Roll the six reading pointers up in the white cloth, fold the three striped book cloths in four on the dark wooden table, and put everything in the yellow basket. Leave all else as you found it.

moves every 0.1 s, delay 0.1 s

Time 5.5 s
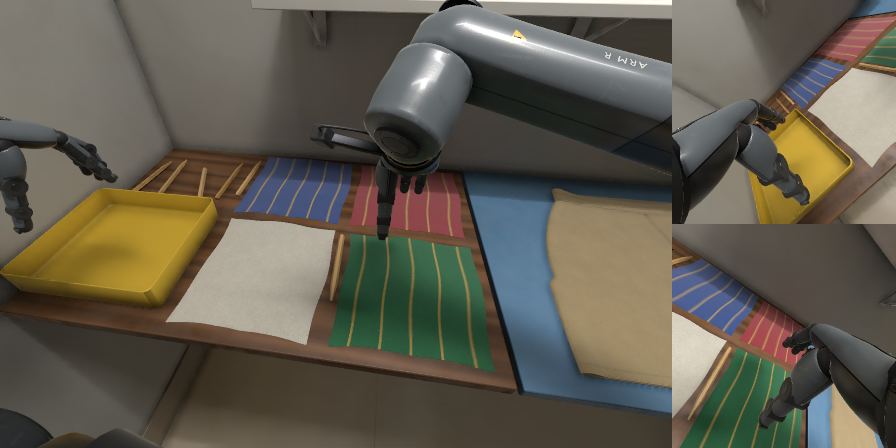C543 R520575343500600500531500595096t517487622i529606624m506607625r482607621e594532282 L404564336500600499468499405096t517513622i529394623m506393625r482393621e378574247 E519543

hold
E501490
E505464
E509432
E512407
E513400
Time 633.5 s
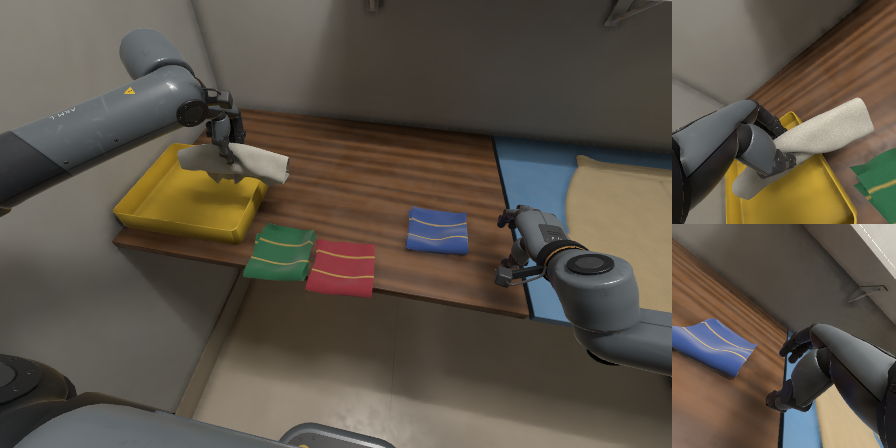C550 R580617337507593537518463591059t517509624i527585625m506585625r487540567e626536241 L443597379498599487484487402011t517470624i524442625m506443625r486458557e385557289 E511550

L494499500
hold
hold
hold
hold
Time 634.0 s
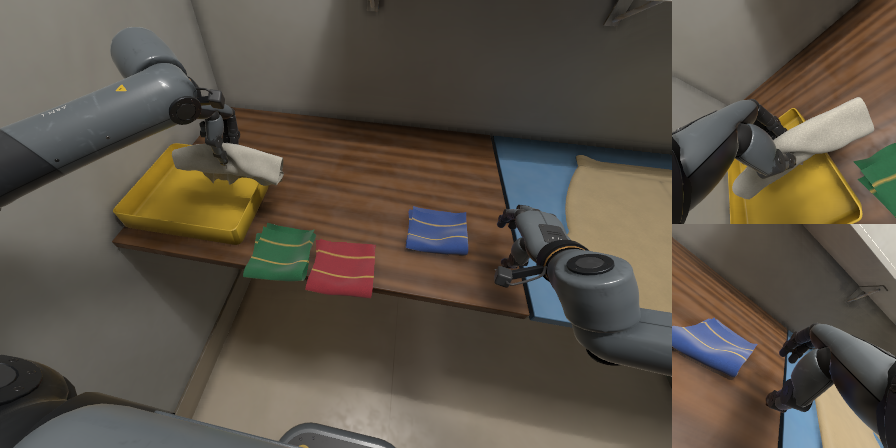C550 R580617337507593537518463591059t517509624i527585625m506585625r487540567e626536241 L441597379497599486483486402011t517470624i524442625m506442625r486458557e385557288 E511550

hold
hold
hold
hold
hold
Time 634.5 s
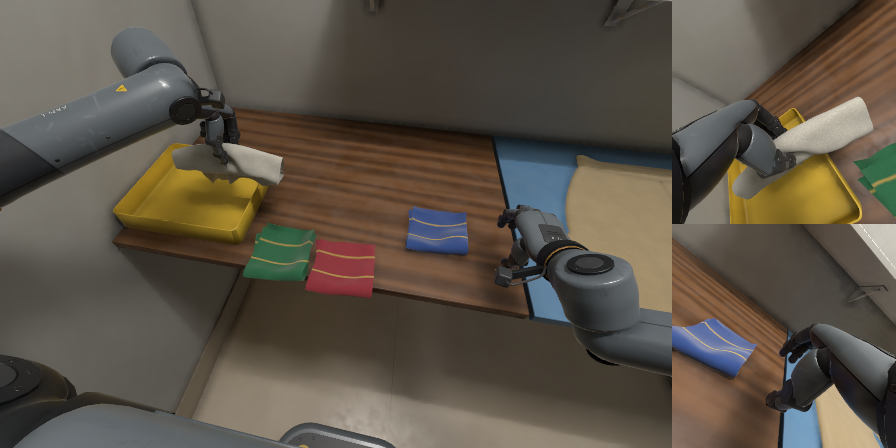C550 R580617337507593537518463591059t517509624i527585625m506585625r487540567e626536241 L441597379497599486483486402011t517470624i524442625m506442625r486458557e385557288 E511550

hold
hold
hold
hold
hold
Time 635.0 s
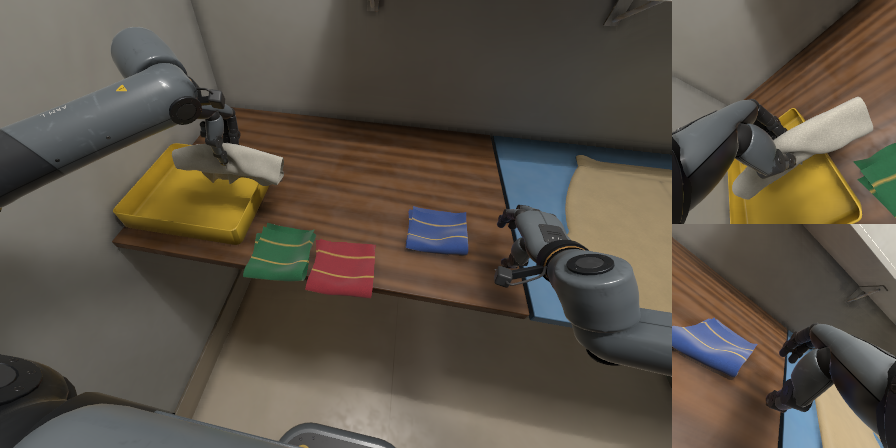C550 R580617337507593537518463591059t517509624i527585625m506585625r487540567e626536241 L441597379497599486483486402011t517470624i524442625m506442625r486458557e385557288 E511550

hold
hold
hold
hold
hold
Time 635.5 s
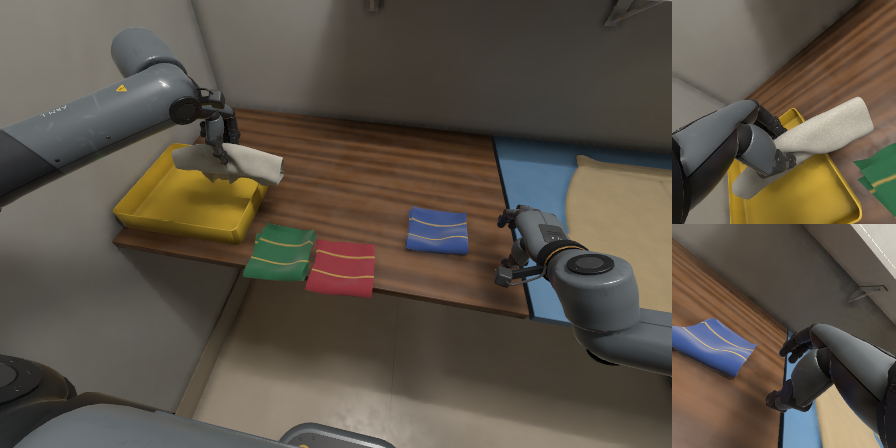C550 R580617337507593537518463591059t517509624i527585625m506585625r487540567e626536241 L441597379497599486483486402011t517470624i524442625m506442625r486458557e385557288 E511550

hold
hold
hold
hold
hold
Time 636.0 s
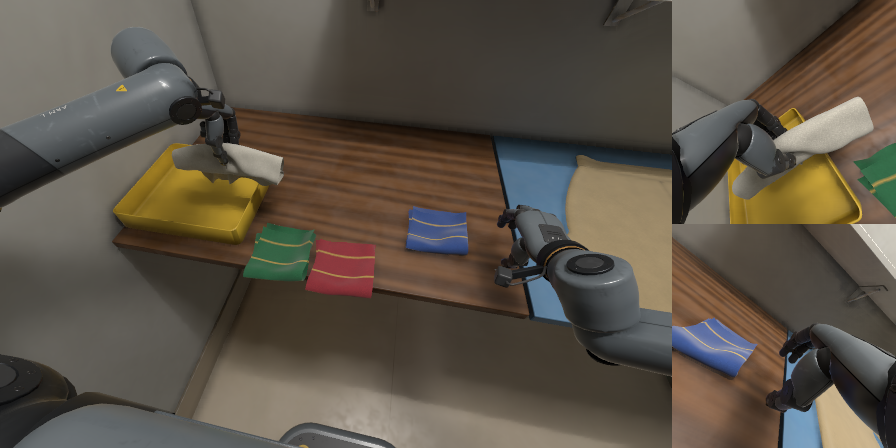C550 R580617337507593537518463591059t517509624i527585625m506585625r487540567e626536241 L441597379497599486483486402011t517470624i524442625m506442625r486458557e385557288 E511550

hold
hold
hold
hold
hold
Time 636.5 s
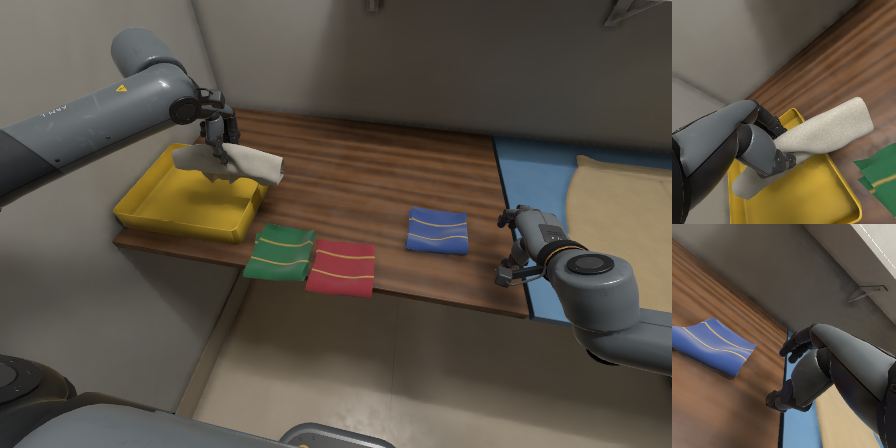C550 R580617337507593537518463591059t517509624i527585625m506585625r487540567e626536241 L441597379497599486483486402011t517470624i524442625m506442625r486458557e385557288 E511550

hold
hold
hold
hold
hold
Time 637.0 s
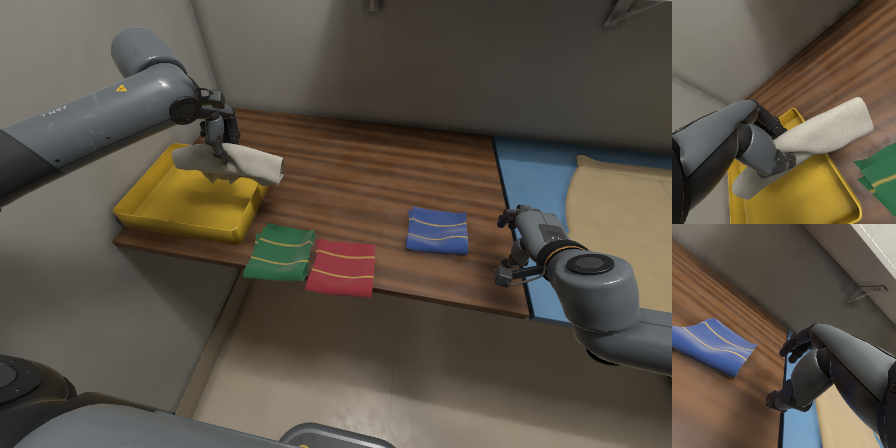C550 R580617337507593537518463591059t517509624i527585625m506585625r487540567e626536241 L441597379497599486483486402011t517470624i524442625m506442625r486458557e385557288 E511550

hold
hold
hold
hold
Le501510500
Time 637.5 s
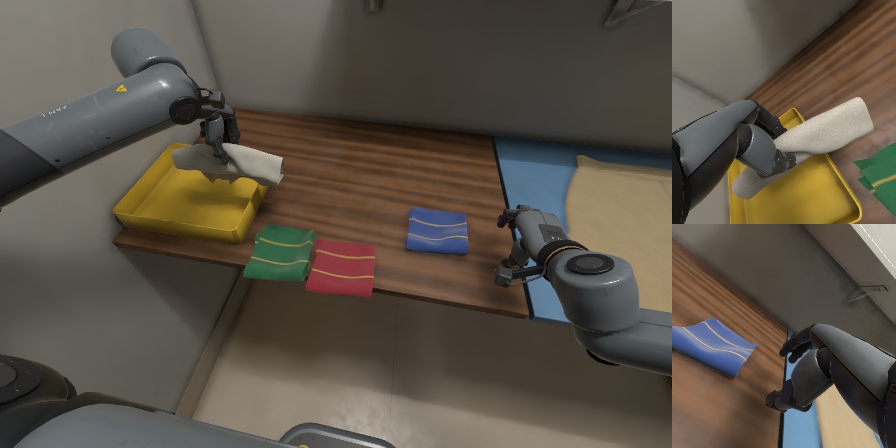C550 R580617337507593537518463591059t517509624i527585625m506585625r487540567e626536241 L441597379497599486483486402011t517470624i524442625m506442625r486458557e385557288 E511550

L499499500e505525502
Le508535502
L499499501e512538503
L499499501501500500500e516539504
Le519538504
